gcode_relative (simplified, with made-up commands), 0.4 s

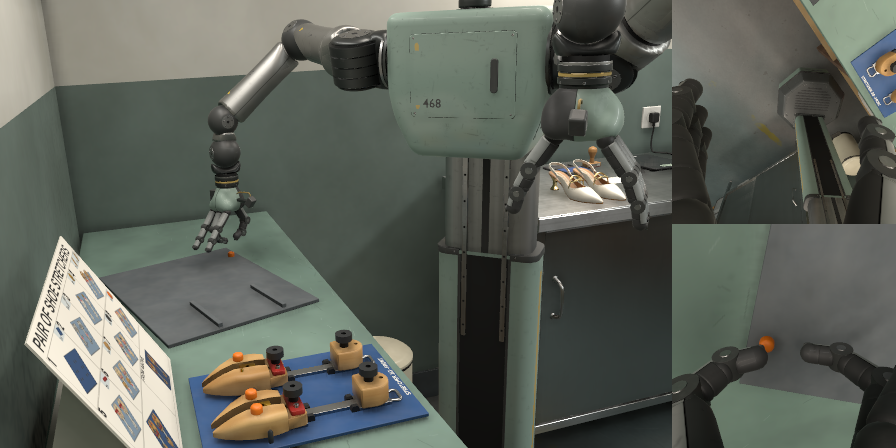R 15 -645 911, 3 0 -100, 99 -13 3, 25, tips 0 -22 129, 23 102 129, 0 21 131, -23 101 131. L 498 254 1206, 0 0 -100, 0 -100 0, 126, tips 0 76 145, 23 -74 147, 0 -74 147, -23 -74 147. Base. Camera 1325 354 1429, -85 -45 -29, -45 89 -4

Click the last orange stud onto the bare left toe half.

T1 G91 G1 X-21.1 Y-16.6 Z-15.3 A0.1 B0.3 C-2.8 S25.5
T2 G91 G1 X0.2 Y-0.4 Z0.0
